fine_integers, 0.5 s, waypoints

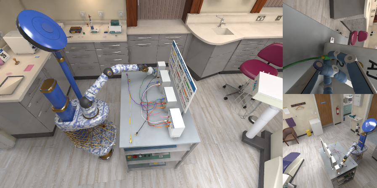R 754 405 944, 73 33 -60, 69 -33 65, 18, tips 0 28 102, 11 -3 143, -11 -3 143. Base. Camera 496 -793 1968, 6 65 -75, 100 -7 2
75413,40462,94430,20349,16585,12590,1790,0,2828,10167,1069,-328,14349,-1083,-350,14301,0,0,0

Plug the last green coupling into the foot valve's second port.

75813,40435,94630,20343,16550,12612,275,0,2833,10195,-725,-248,13516,703,-226,13476,36,57,-8
